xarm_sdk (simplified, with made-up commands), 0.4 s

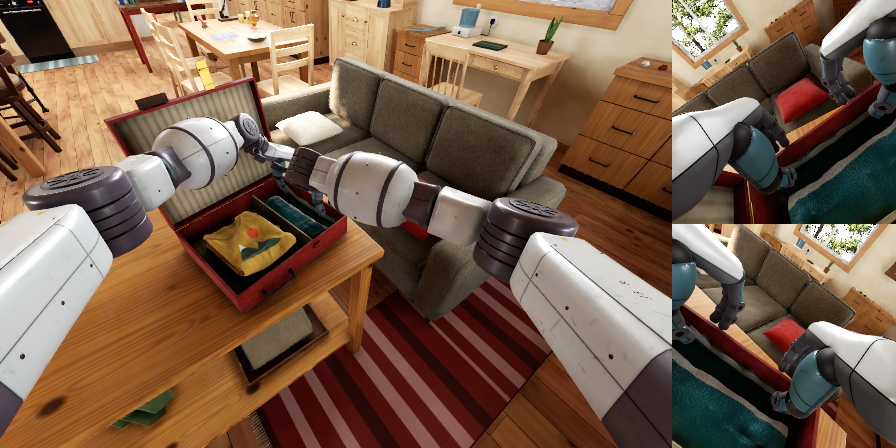R 872 24 855, 6 2 -100, 82 -58 4, 37, tips 22 28 153, 30 85 154, 6 86 154. L 981 146 857, 0 -6 -100, -63 78 -4, 38, tips 21 -29 153, 30 -87 154, 6 -87 155. Base. Head 0 45. Camera 195 0 1449, 71 0 -71, 0 -100 0
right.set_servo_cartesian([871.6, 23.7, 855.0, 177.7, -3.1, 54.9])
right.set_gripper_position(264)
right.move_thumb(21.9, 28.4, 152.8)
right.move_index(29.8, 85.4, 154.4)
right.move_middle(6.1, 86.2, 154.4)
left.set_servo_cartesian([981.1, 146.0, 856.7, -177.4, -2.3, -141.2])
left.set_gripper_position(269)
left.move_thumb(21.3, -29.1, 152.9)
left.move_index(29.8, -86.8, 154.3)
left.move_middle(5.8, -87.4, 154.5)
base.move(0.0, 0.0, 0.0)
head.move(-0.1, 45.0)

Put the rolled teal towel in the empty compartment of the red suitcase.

right.set_servo_cartesian([871.6, 24.0, 854.1, 177.7, -3.1, 54.9])
right.set_gripper_position(274)
right.move_thumb(20.9, 28.4, 152.8)
right.move_index(29.8, 87.4, 154.4)
right.move_middle(6.1, 87.2, 154.4)
left.set_servo_cartesian([981.0, 146.3, 855.8, -177.4, -2.3, -141.2])
left.set_gripper_position(270)
left.move_thumb(21.4, -28.8, 152.7)
left.move_index(29.8, -86.9, 154.3)
left.move_middle(5.0, -87.2, 154.3)
base.move(-0.1, 0.0, 0.0)
